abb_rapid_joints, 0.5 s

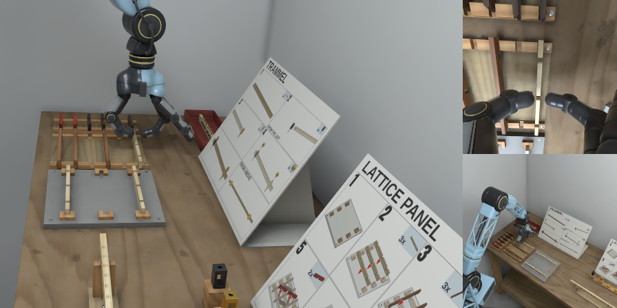R joints 15 34 7 110 -7 36 13, 670 -106 29, 0 -1 -100, 96 -29 0, 16, tips 0 -21 158, 30 125 157, 0 18 161, -30 124 157. Torso joints 490. Camera 115 -1386 569, 51 78 -38, 86 -50 11
MoveAbsJ [15.1,34.4,6.9,110.3,-7.3,35.5,13.4], vmax, fine, tool0;
g_MoveTo 15.7;
Set_thumb [0.0,-20.7,157.9];
Set_index [30.3,124.7,157.1];
Set_middle [0.0,18.2,160.7];
Set_ring [-30.3,124.2,157.2];
Set_torso [490.2];

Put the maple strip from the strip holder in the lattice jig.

MoveAbsJ [15.0,35.8,6.5,110.5,-7.5,34.0,13.6], vmax, fine, tool0;
Set_thumb [0.0,-21.2,157.8];
Set_index [30.3,123.9,157.9];
Set_middle [0.0,18.3,160.6];
Set_ring [-30.3,124.2,157.1];
